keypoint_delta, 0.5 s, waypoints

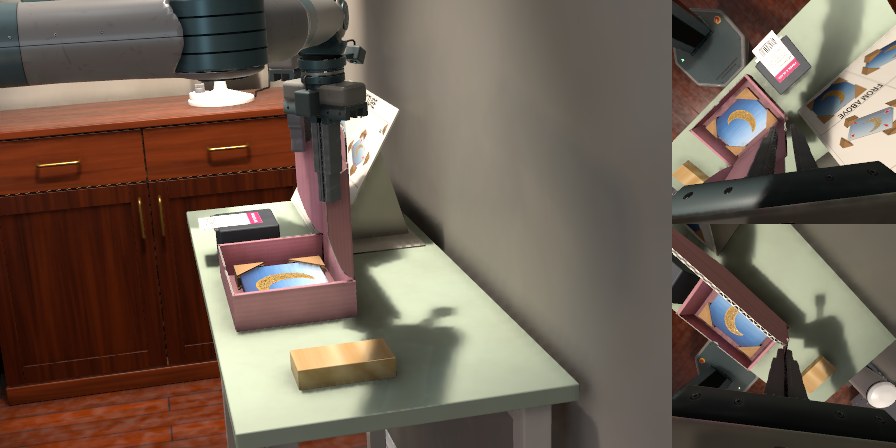R -30 372 1422, 0 100 0, 71 0 -70, 2. L -78 352 1702, 0 100 0, 38 0 93, 24. Base. Camera 580, -2 28 96, 100 5 0

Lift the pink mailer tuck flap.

R501503500502500496496500503 L513406445483500483515500519 B500500500
